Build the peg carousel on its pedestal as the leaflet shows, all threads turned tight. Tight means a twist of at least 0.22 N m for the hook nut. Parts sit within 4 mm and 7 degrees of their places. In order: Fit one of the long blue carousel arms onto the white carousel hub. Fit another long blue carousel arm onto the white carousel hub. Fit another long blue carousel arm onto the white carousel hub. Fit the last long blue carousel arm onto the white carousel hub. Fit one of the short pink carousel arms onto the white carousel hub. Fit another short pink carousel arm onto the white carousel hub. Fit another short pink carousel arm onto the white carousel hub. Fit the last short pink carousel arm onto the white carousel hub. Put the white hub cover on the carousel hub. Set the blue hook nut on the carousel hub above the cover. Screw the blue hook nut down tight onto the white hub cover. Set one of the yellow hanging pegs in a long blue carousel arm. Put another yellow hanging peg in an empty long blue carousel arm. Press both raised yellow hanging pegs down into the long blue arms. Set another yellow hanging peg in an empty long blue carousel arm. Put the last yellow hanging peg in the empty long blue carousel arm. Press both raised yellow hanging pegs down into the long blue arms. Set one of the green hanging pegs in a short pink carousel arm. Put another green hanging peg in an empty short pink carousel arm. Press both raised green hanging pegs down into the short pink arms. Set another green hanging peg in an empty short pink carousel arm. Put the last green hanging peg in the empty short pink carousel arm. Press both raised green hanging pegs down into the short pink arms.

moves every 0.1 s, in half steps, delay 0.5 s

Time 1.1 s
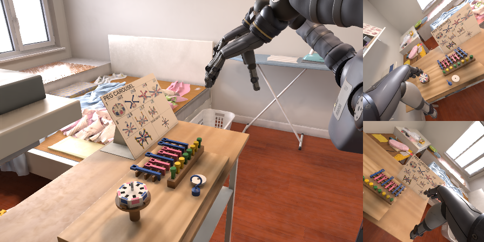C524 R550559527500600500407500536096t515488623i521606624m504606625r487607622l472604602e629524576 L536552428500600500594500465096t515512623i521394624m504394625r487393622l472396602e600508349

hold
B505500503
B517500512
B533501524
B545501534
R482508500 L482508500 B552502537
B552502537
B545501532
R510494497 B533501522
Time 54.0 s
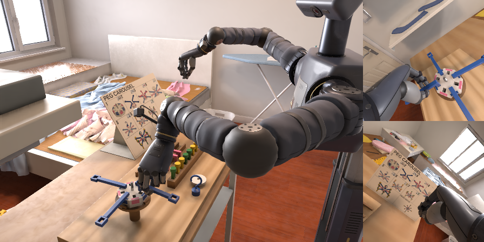C524 R507584563487599504407486535000t514539623i521548625m504550625r488551622l472553609e602548599 L481621411495600509541494591008t515465624i524442625m506442625r490457556l478458551e532563360

L497512510485500496500
L499518508490500497500e485500526
L500516502494500499500
L500508500
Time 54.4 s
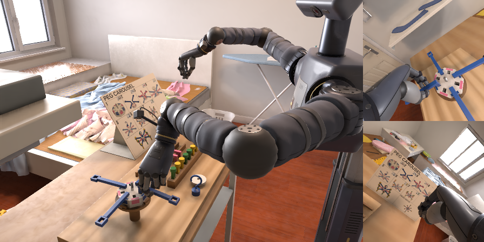C524 R507584563487599504407486535000t514539623i521548625m504550625r488551622l472553609e602548599 L481622410496600507541495591008t515465624i524442625m506442625r490457556l478458551e531563361

hold
L500502500
hold
hold
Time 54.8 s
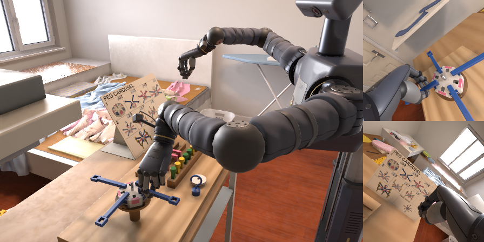C524 R507584563487599504407486535000t514539623i521548625m504550625r488551622l472553609e602547599 L480625412499600497541503591008t515465624i524442626m506442625r490457556l478458551e528563366

Lt502493498i499504499
Lt501498500i500501500m500501500
Lt500501500i500499500m500499500
Lt499502500i500498500m500498500
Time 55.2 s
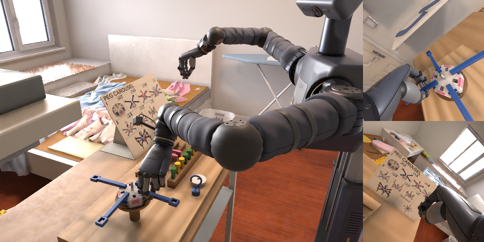C524 R507584563487599504407486535000t514539623i521548625m504550625r488551622l472553609e602547599 L480626411499600497541504591008t515465624i524442625m506442625r490457556l478458551e528563366

Lt500503500i500497500m500497500
hold
Li500498500r500502502l500501502
Lr500503504l500501503
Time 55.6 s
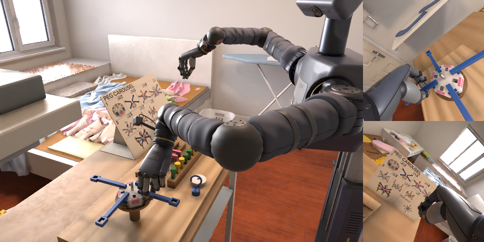C524 R507584563487599504407486535000t514539623i521548625m504550625r488551622l472553609e602547599 L480626411499600497541503591010t515466625i524441626m506441625r490457556l478458551e528563366

L500496500r500502507l501502505
L500482500l500501503e500480502
L500468504r500501503l501502503e497462508
L500462528r500500502l501501503e489452526
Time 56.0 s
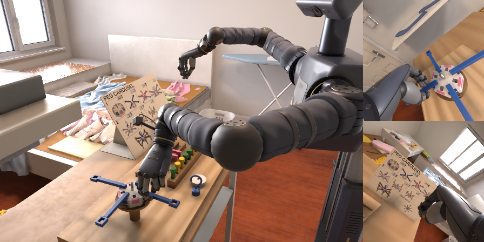C524 R507584563487599504407486535000t514539623i521548625m504550625r488551622l472553609e602547599 L480626411499600497541503591015t515469625i524438626m507438625r490458557l478459552e528563366

L499462555r500500502e480444549
L500472581502502498500r500500502e473444574
L498480599r500500502l500500501e471456590
L497492607l500500501e472476598
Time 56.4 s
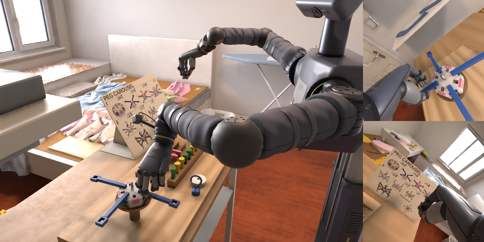C524 R507584563487599504407487535000t514539623i521548625m504550625r488551622l472553609e602548599 L480622412499600496541504591016t515469625i524438626m507438625r490460563l478460556e527559367

L500502609502502500500e477480606
L499510607e483492603
L499516605e486512600
L499526603502502500500e490528598
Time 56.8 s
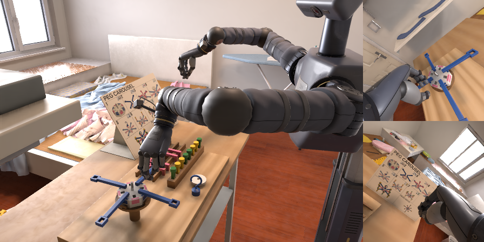C524 R507584563487599504407486535000t514539623i521548625m504550625r488551622l472553609e602548599 L480616428500600497541502591016t515469625i524438626m507438625r490460566l479461559e522548382

L499536601e498532593
L499552591e501544591
L500566579502502502500e506552578
L501568552e507544558
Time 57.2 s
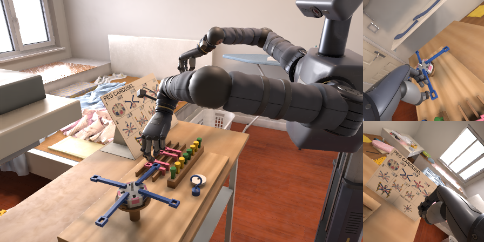C524 R507584563487599505407486535000t514539623i521548625m504550625r488551622l472553609e602548599 L479618452500600498542502591016t515469625i524438626m507438625r490460566l479461559e517547405

L500560528e506544530
L499542510502500500500e501538510
L500528500
L500512498
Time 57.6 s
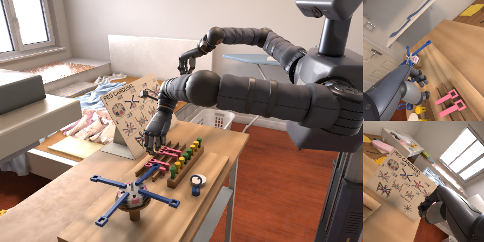C524 R507584563487599504407486535000t514539623i521548625m504550625r488551622l472553609e602548599 L479631474500600499543501590016t515469625i524438626m507438625r490460566l479461559e517556425

hold
hold
hold
hold
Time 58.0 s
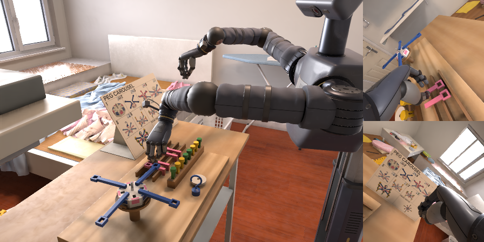C524 R507584563487599504407486535000t514539623i521548625m504550625r488551622l472553609e602548599 L479639476500600500543500590016t515469625i524438626m507438625r490460566l479461559e518564429

L500520500
L502538500
L502534500
L500520500
L500510500
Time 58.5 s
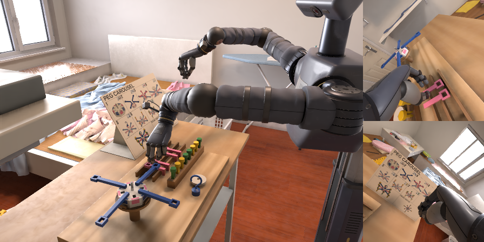C524 R507584563487599504407486535000t514539623i521548625m504550625r488551622l472553609e602548599 L479639476500600500543500590016t515469625i524438626m507438625r490460566l479461559e518564429

hold
hold
hold
Lt500494500i500506500m500505500
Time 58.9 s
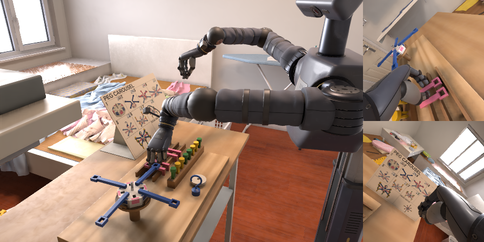C524 R507584563487599504407486535000t514539623i521549625m504550625r488551622l472553609e602548599 L479645476500600500543500590016t515469625i524438626m507438625r490460566l479461559e518569430

hold
Lt500494500i500507500m500506500
Ri500501500 Lt500497499i499503499m500501499
Lt501492497i499505498m499503498r500500499l500500499
Lt501486495i498506497m499505497r500500497l500500497
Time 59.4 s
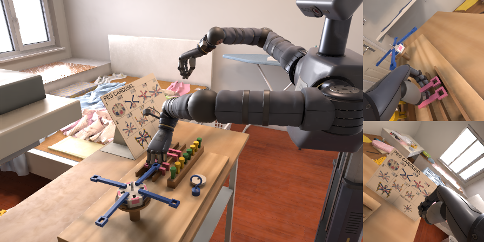C524 R507584563487599504407486535000t514539623i521549625m504550625r488551622l472553609e602548599 L479646476500600500543500590015t515469625i524438626m507438625r490460566l479461559e518569430

L502492500t502485495i498507497m499506497l501500497
L502474500r500500497
L498452498t502487496r500500497l501499498
Re500500500 L497432494500502500500r500500497l501500498e496454484
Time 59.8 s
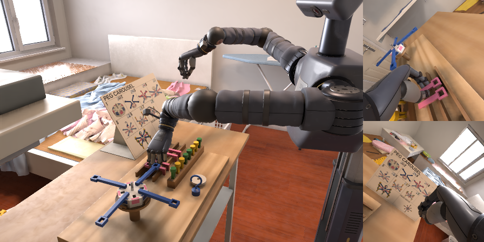C524 R507584563487599504407486535000t514539623i521548625m504550625r488551622l472553609e602548599 L479646476500600500543500590009t515466625i524442626m507442626r490460566l479461559e518569430

L494414485500508500500r500500497l500500498e494440470
L488402469498516498500r500500497l500500498e494434454
Ri501502500 L480404450498524496500e496434434
L469416431497534494500r500499497l500499498e499438415
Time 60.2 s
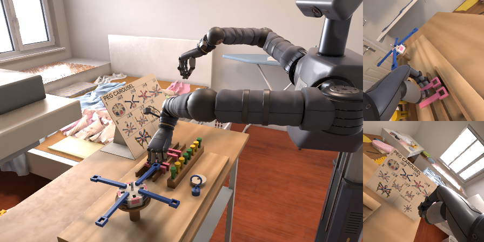C524 R507584563487599504407486535000t514539623i521548625m504550625r488551622l472553609e602548599 L479642476500600500543500590007t515464624i524442626m506442625r490460563l479461556e518566429

L463436414497544494500e505450393
Ri500502500 L458462403497550492500e511464382
Ri500502500 L455486395499554492500r499499499l500499499
Ri500502500 L454506393499554492500
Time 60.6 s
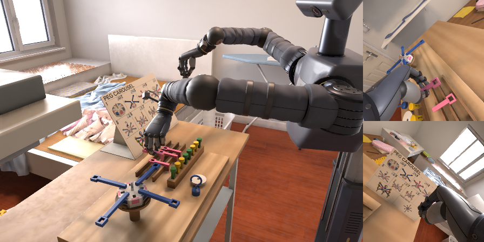C524 R507584563487599504407486535000t514539623i521548625m504550625r488551622l472553609e602548599 L477623471501600499551501586007t515465624i523442626m506442625r490460559l479460554e517552419

L460520408499548492500
L471532431499536494500r500498499
L483534460500522496500
L494530485e503506490
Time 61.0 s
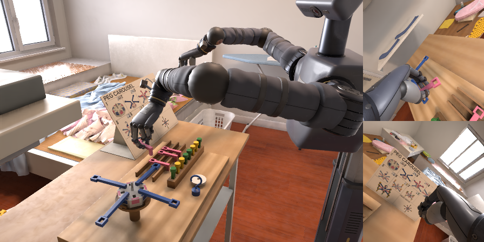C524 R507584563487599504407486535000t514539623i521548625m504550625r488551622l472553609e602548599 L469611452505600496577499564007t515465624i523442626m506442625r490459557l479460552e519544394

L500520498498502500500e498504502
L500506502e498504502
hold
hold
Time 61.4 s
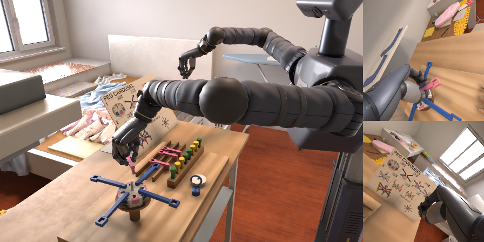C524 R507584563487599504407486535000t514539623i521548625m504550625r488551622l472553609e602548599 L461616433509599494593494536007t515465624i523442626m506442625r490457556l478459551e523548378

hold
hold
hold
hold
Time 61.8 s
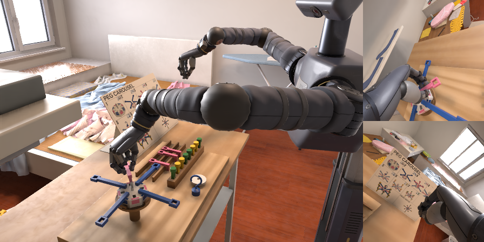C524 R507584563487599504407486535000t514539623i521548625m504550625r488551622l472553609e602548599 L461620432509599493594494534007t515465624i523442626m506442625r490457556l478459551e523549378

hold
L500506500
L500510500502500498500t501487496
L500510500
L498506500
L498504502
L498502502500500502500
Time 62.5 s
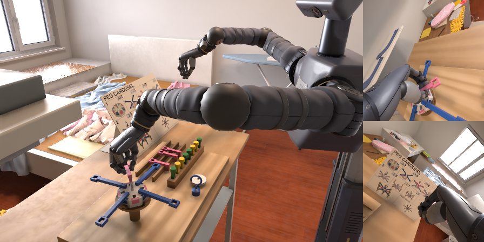C524 R507584563487599504407486535000t514539623i521548625m504550625r488551622l472553609e602548599 L461620432509599493594494534007t515465624i523442626m506442625r490457556l478459551e523549378

L502502500503500510500
L505506495508500515500
L507514495508500515500
L507518495505500511500
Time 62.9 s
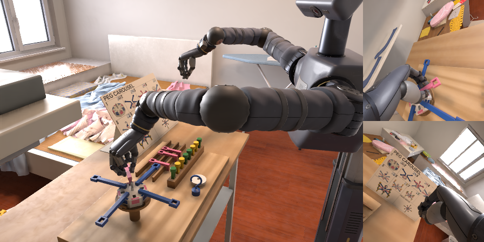C524 R507584563487599504407486535000t514539623i521548625m504550625r488551622l472553609e602548599 L461622432510599494594493534007t514465624i523442625m506442625r490457556l478459551e523550378

L504516498
L500510500
hold
hold
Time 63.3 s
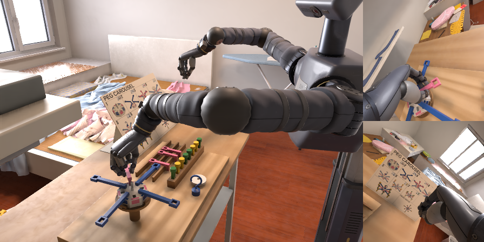C524 R507584563487599504407486535000t514539623i521548625m504550625r488551622l472553609e602548599 L461623432501600498594500534007t514465624i523442625m506442625r490457556l478459551e524551375

hold
Lt501493498i500503499m500503499
Lt499500500i500500501m500501500
Lt500502500i500499500m500499500
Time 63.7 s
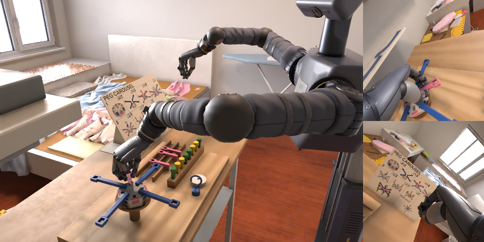C524 R507584563487599504407486535000t514539623i521548625m504550625r488551622l472553609e602548599 L461626432498600499594502534007t514465624i523442625m506442625r490457556l478459551e524553374

Lt500503500i499498500m500497500
Lt500503499i500497499m500496499
Lt500502500m500497500
Lt501501500i500498500m500499500r500501502l501502502
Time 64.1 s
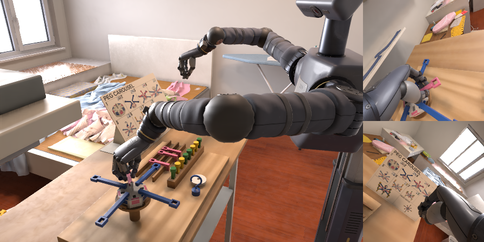C524 R507584563487599504407486535000t514539623i521548625m504550625r488551622l472553609e602548599 L461626432498600499594502534008t514465624i524442626m506442625r490457556l478459551e524553374

Lr500502506l500502505
L500492500r500501504l500502505
Ri501502500 L500476500r500503504e502482502
L508466513500494500500r500502504l501500502
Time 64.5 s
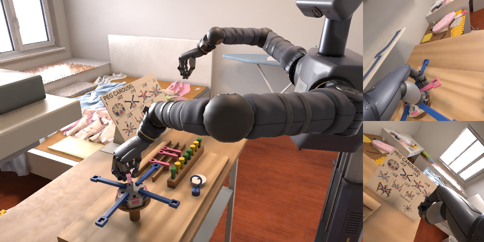C524 R507584563487599504407486535000t514539623i521548625m504550625r488551622l472553609e602548599 L461626432498600499594502534014t514468624i523439625m506438625r490457556l478459551e524553374

L517466538500484500500l501500502
L526478563500472500500
L535492584502462500500m501500500r500499502l500500502e471494590
L540508596502458500500e471502608
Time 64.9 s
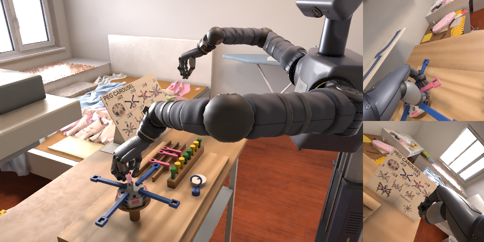C524 R507584563487599504407486535000t514539623i521548625m504550625r488551622l472553609e602548599 L461623432498600499594502534016t515469624i523438626m506438625r490459561l478461556e525551374

L540516598500458498500e476516616
L540524596500458498500e484526617
L540530594500458500500e493532620
Ri500502500 L538538590500460500500e502542613
